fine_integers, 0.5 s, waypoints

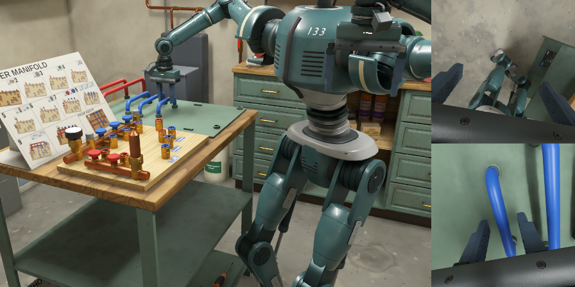R 179 -624 923, 0 0 -100, 51 -86 0, 40. L 270 309 1186, 0 1 -100, 58 -82 0, 110. Base. Camera 968 781 1399, -55 -74 -39, -81 59 0
17906,-62383,92311,30295,8253,-65,4032,26994,30915,118624,-29907,-9465,-53,11000,0,0,0

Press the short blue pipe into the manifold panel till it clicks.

17917,-62388,91504,30286,8235,-64,732,26994,30920,118622,-29905,-9466,-52,11000,6,9,0
